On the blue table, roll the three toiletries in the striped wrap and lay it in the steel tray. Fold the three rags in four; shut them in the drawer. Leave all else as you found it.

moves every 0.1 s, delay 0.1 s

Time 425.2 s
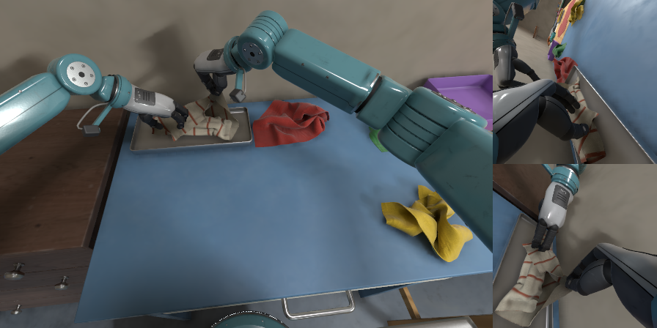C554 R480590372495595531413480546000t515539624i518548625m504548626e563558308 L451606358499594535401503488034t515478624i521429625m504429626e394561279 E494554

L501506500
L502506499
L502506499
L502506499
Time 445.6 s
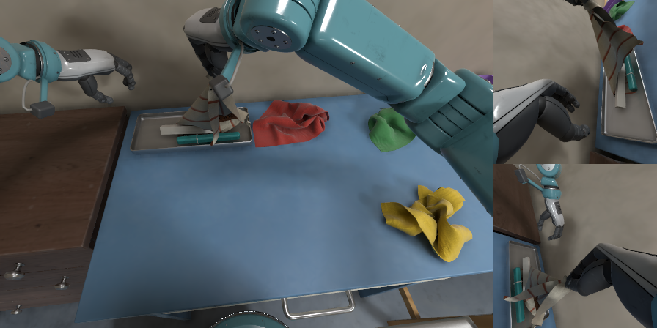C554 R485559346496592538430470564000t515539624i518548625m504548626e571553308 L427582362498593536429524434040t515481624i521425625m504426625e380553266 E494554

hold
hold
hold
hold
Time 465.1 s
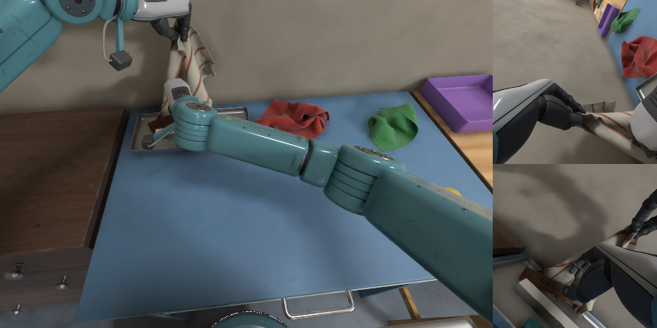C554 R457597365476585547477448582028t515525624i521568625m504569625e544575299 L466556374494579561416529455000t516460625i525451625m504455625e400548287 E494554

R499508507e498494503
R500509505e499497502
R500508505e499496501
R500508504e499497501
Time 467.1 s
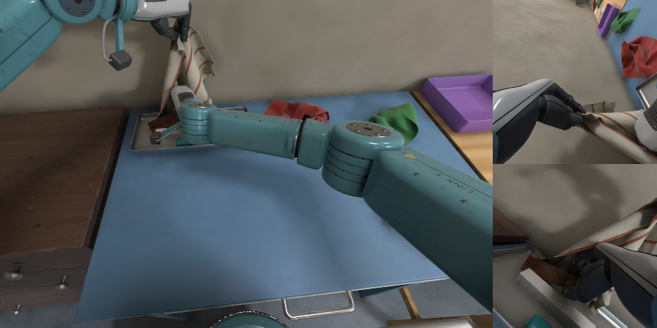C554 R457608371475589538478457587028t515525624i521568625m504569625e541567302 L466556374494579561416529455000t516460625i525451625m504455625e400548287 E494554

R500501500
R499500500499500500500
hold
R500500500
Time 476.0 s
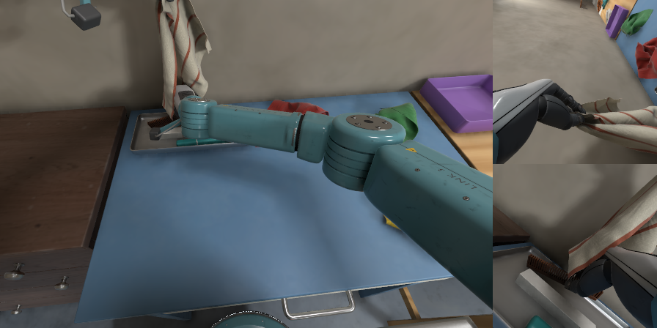C554 R457608371475590535478460589004t515537624i521556625m504557625e541564303 L465536370494574567416532457000t516460625i525451625m504455625e398540287 E494554

L500500500
hold
hold
hold
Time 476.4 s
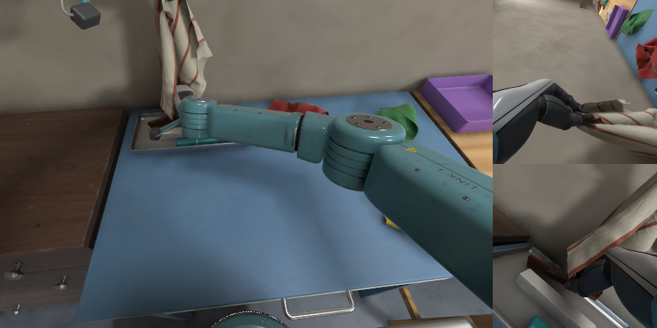C554 R457608371475590535478460589004t515537624i521556625m504557625e541564303 L465536370494574567416532457000t516460625i525451625m504455625e398540287 E494554

hold
hold
hold
hold
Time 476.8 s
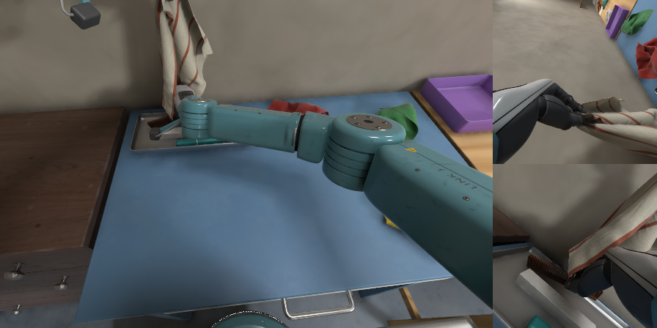C554 R457608371475590535478460589004t515537624i521556625m504557625e541564303 L465536370494574567416532457000t516460625i525451625m504455625e398540287 E494554

hold
hold
hold
hold
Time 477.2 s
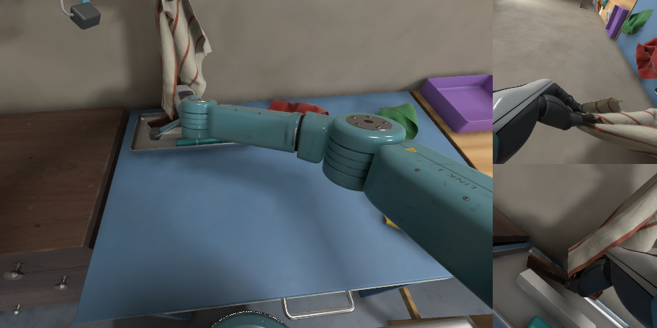C554 R457608371475590535478460589004t515537624i521556625m504557625e541564303 L465536370494574567416532457000t516460625i525451625m504455625e398540287 E494554

hold
hold
hold
hold
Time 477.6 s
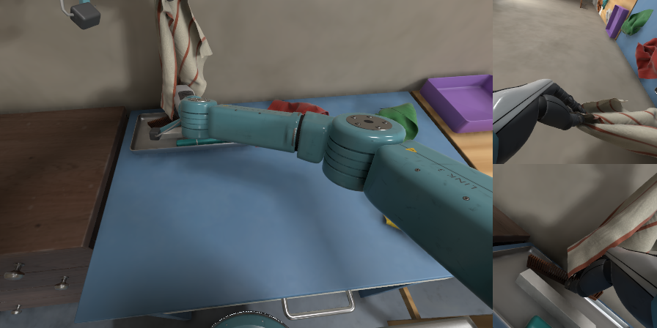C554 R457608371475590535478460589004t515537624i521556625m504557625e541564303 L465536370494574567416532457000t516460625i525451625m504455625e398540287 E494554

hold
hold
hold
hold
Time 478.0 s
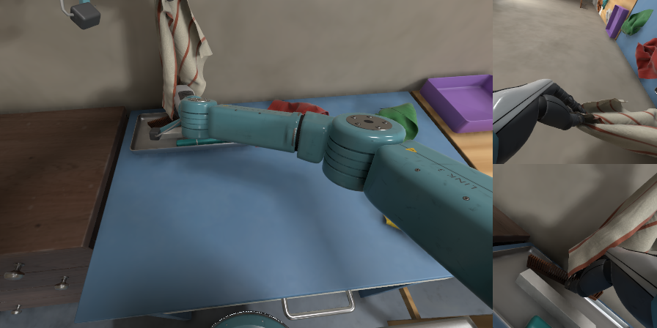C554 R457608371475590535478460589004t515537624i521556625m504557625e541564303 L465536370494574567416532457000t516460625i525451625m504455625e398540287 E494554

hold
hold
hold
hold
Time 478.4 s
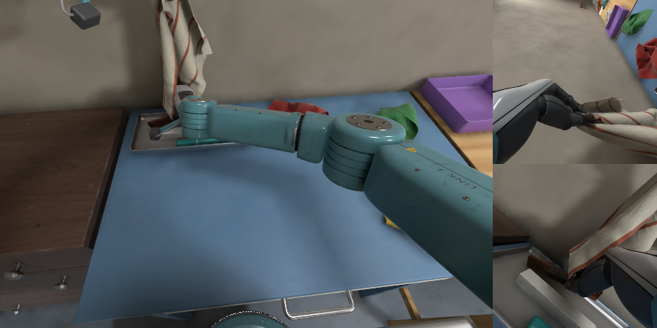C554 R457608371475590535478460589004t515537624i521556625m504557625e541564303 L465536370494574567416532457000t516460625i525451625m504455625e398540287 E494554

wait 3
R501497499500500499500 L496493499501500500500
R502494499500501497500 L492486498
R502490499500501496500 L486477496502500500500
R503487497500502496500 L483473494502500501500
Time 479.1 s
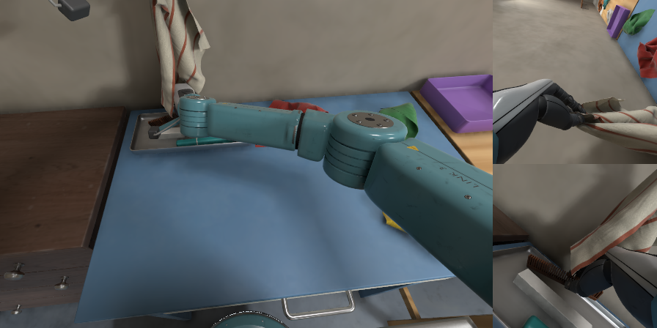C554 R457607371478591535478460589004t515537624i521556625m504557625e541564303 L463532369494573568415532458000t516460625i525451625m504455625e397539287 E494554

R509487494500502496500 L483474491502500501500
R516490491500502496500 L485480489
R523492488500503497500 L487488486
R529493485500503497500e529498506 L490494482e486497488
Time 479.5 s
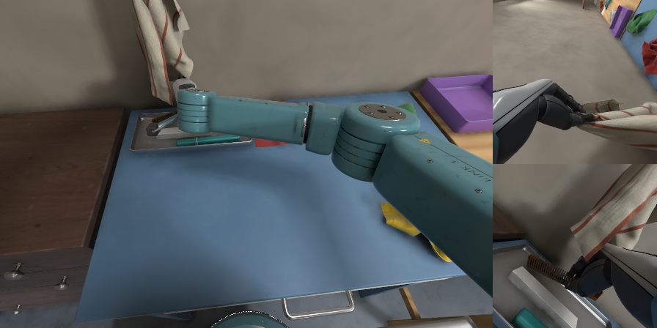C554 R462602368484592536478461590004t515537624i521556625m504557625e544561305 L456522365493571570415533458000t516460625i525451625m504455625e394535284 E494554

R532494484500503497500e531497505 L491497481e485498487
R533494484500503497500e531498503 L491497481
R532495483499503497500e529499501 L490497481
R532496483499503497500e529499500 L491498481
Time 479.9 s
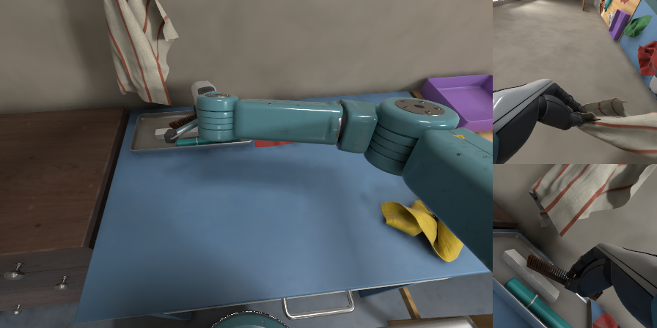C554 R476599361489592537480462590004t515537624i521556625m504557625e557561307 L452521357493571570415533458000t516460625i525451625m504455625e388534279 E494554

R533496484500503498500e529499499 L493499481
R534498485500503498500e529499498 L496500483
R534500485 L500501485
R534502486500502498500 L504503487499500500500
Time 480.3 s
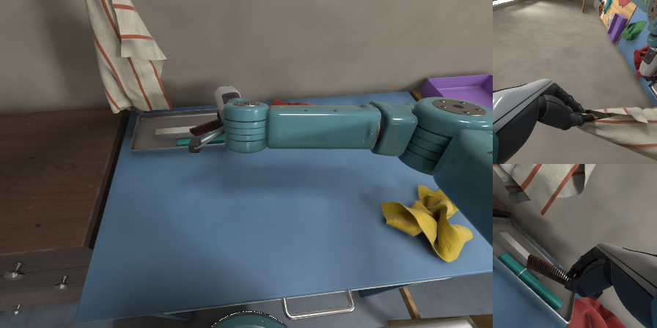C554 R490598354493593537483462591004t515537624i521556625m504557625e570560306 L449521350493571570415533458000t516460625i525451625m504455625e383534274 E494554

R534503487 L505504488498500499500
R534503487499502499500 L506505488
R535503487499502499500e531497490 L506505488499500500500
R535503487500502499500e531495489 L506505488499500500500
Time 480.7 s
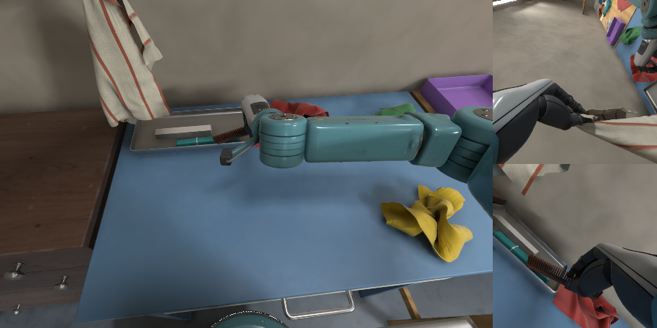C554 R505599348496593537485463592004t515537624i521556625m504557625e583562303 L451522344494572569415533458000t516460625i525451625m504455625e382534272 E494554

R534503487 L506504488498500500500
R534503487500502498500 L506504488
R534503487 L506504488499500500500
R535503487500502499500 L505505488499500500500
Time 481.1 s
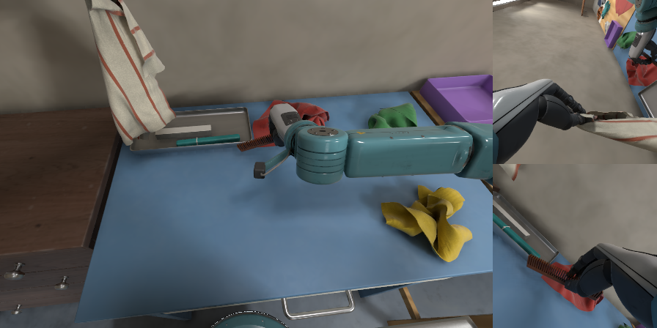C554 R520600342498593537486463592004t515537624i521556625m504557625e596560297 L454524339494573568415532457000t516460625i525451625m504455625e381534272 E494554

R535503487500502499500e530493481 L507505487498500500500
R534505487 L509505488
R533508488500501499500 L513505488
R533511489 L516506488498500500500
